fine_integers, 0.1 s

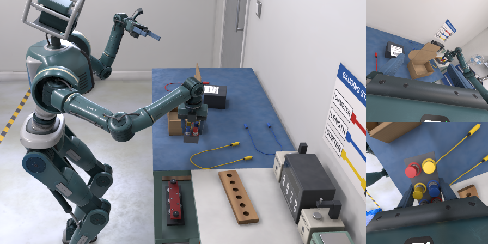R 567 -272 128, 3 13 -99, 98 -22 0, 57. L 426 287 325, 71 -68 -19, -57 -71 42, 110. Base. Camera 370 -1657 1003, 10 85 -51, 99 -10 2
56717,-27215,12763,-23833,-19146,-1639,5748,42597,28689,32515,19590,-3142,13538,11000,0,0,0

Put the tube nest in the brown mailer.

55362,-21586,12962,-23377,-19640,-1742,4756,42567,28715,32499,19587,-3139,13542,11000,-1,-12,1
